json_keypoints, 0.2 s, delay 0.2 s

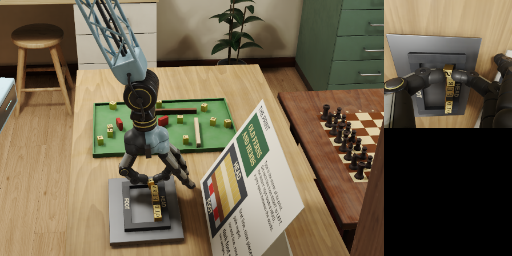R 580 -3 46, 7 1 -100, 98 16 7, 10, tips 0 -18 158, 30 94 176, 0 16 161, -30 103 173. Camera 698 -1245 1030, -1 84 -55, 100 3 3
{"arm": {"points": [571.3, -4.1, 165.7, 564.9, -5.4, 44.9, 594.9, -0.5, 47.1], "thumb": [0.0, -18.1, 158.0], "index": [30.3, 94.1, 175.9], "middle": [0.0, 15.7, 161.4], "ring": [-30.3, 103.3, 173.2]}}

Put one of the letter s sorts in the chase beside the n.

{"arm": {"points": [572.0, -3.4, 161.3, 570.7, -3.9, 40.9, 590.4, -0.7, 42.3], "thumb": [0.0, -12.5, 154.7], "index": [30.3, 94.2, 175.8], "middle": [0.0, 8.2, 157.9], "ring": [-30.3, 108.2, 169.8]}}
